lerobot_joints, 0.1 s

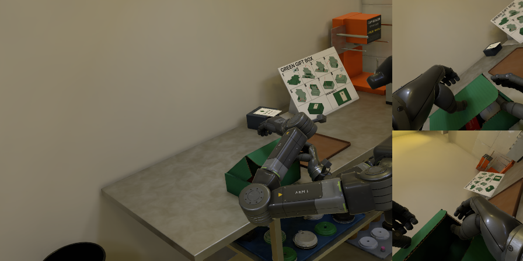R joints 57 13 -80 103 -66 -102 161, 546 -26 127, 94 25 24, 17 -94 31, 22, tips 15 28 124, 20 65 125, 4 64 125, -12 61 121, -28 65 109. L joints 86 36 -58 125 33 -83 59, 541 62 196, 50 -15 -86, -82 24 -52, 55, tips 15 -12 124, 21 -82 125, 4 -81 125, -12 -82 121, -28 -84 109. Torso joints 180. Base. Camera -475 1245 914, 71 -59 -38, -67 -73 -14
{"right_j1.pos": 56.8, "right_j2.pos": 13.3, "right_j3.pos": -80.3, "right_j4.pos": 102.6, "right_j5.pos": -65.6, "right_j6.pos": -102.4, "right_j7.pos": 161.1, "right_grip.pos": 23, "right_thumb_x.pos": 15.0, "right_thumb_y.pos": 28.1, "right_thumb_z.pos": 124.2, "right_index_x.pos": 20.2, "right_index_y.pos": 65.5, "right_index_z.pos": 125.1, "right_middle_x.pos": 3.7, "right_middle_y.pos": 64.4, "right_middle_z.pos": 125.0, "right_ring_x.pos": -12.5, "right_ring_y.pos": 61.4, "right_ring_z.pos": 121.1, "right_little_x.pos": -27.9, "right_little_y.pos": 64.9, "right_little_z.pos": 109.4, "left_j1.pos": 86.3, "left_j2.pos": 35.7, "left_j3.pos": -58.3, "left_j4.pos": 124.9, "left_j5.pos": 32.8, "left_j6.pos": -83.4, "left_j7.pos": 59.0, "left_grip.pos": 57, "left_thumb_x.pos": 15.1, "left_thumb_y.pos": -12.1, "left_thumb_z.pos": 124.1, "left_index_x.pos": 21.0, "left_index_y.pos": -82.0, "left_index_z.pos": 124.8, "left_middle_x.pos": 4.0, "left_middle_y.pos": -81.5, "left_middle_z.pos": 124.9, "left_ring_x.pos": -12.4, "left_ring_y.pos": -82.4, "left_ring_z.pos": 121.4, "left_little_x.pos": -27.6, "left_little_y.pos": -84.4, "left_little_z.pos": 109.0, "t1.pos": 180.4, "forward.pos": 0.0, "left.pos": 0.0, "turn_left.pos": 0.0}

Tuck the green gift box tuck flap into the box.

{"right_j1.pos": 56.5, "right_j2.pos": 13.3, "right_j3.pos": -80.1, "right_j4.pos": 102.6, "right_j5.pos": -65.8, "right_j6.pos": -102.2, "right_j7.pos": 161.0, "right_grip.pos": 24, "right_thumb_x.pos": 15.1, "right_thumb_y.pos": 27.9, "right_thumb_z.pos": 123.9, "right_index_x.pos": 21.2, "right_index_y.pos": 65.2, "right_index_z.pos": 125.2, "right_middle_x.pos": 3.7, "right_middle_y.pos": 65.2, "right_middle_z.pos": 125.0, "right_ring_x.pos": -12.5, "right_ring_y.pos": 66.0, "right_ring_z.pos": 121.7, "right_little_x.pos": -27.8, "right_little_y.pos": 67.5, "right_little_z.pos": 109.5, "left_j1.pos": 86.2, "left_j2.pos": 35.7, "left_j3.pos": -58.3, "left_j4.pos": 125.0, "left_j5.pos": 32.7, "left_j6.pos": -83.3, "left_j7.pos": 59.0, "left_grip.pos": 58, "left_thumb_x.pos": 14.9, "left_thumb_y.pos": -10.9, "left_thumb_z.pos": 124.2, "left_index_x.pos": 21.0, "left_index_y.pos": -82.0, "left_index_z.pos": 125.8, "left_middle_x.pos": 4.0, "left_middle_y.pos": -81.5, "left_middle_z.pos": 124.9, "left_ring_x.pos": -12.4, "left_ring_y.pos": -82.5, "left_ring_z.pos": 121.4, "left_little_x.pos": -27.6, "left_little_y.pos": -84.1, "left_little_z.pos": 108.7, "t1.pos": 180.5, "forward.pos": -0.1, "left.pos": 0.1, "turn_left.pos": 0.0}
